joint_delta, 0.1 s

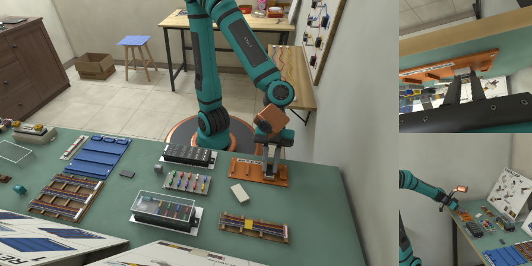R joints -27 -16 138 -65 36 92, 556 113 27, 73 -24 -64, 30 95 0, 19. Camera 984 -106 560, -75 2 -66, 7 100 -4

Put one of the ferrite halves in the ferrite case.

R500501499500500500520
